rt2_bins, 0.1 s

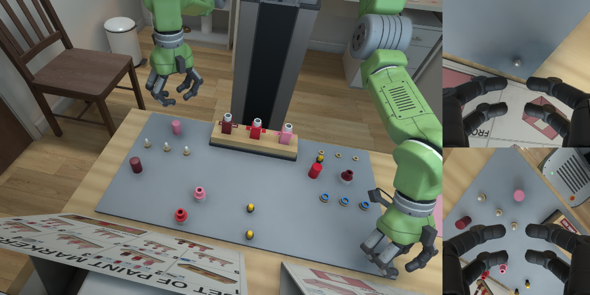R 427 -214 913, 0 0 -100, -72 70 0, 22, tips 19 -19 131, 18 19 131, -18 18 131, -18 -18 130. L 679 325 787, 38 18 -91, -43 90 0, 21, tips 19 19 130, 18 -18 131, -18 -18 131, -18 19 131. Base. Camera 913 -11 1326, -65 -11 -76, -21 98 4

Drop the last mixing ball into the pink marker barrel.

0 128 128 128 128 128 128 211 128 128 128 128 128 128 128 128 128 128 128 128 127 128 124 128 128 128 212 128 128 128 128 128 128 128 128 128 128 128 128 128 128 128
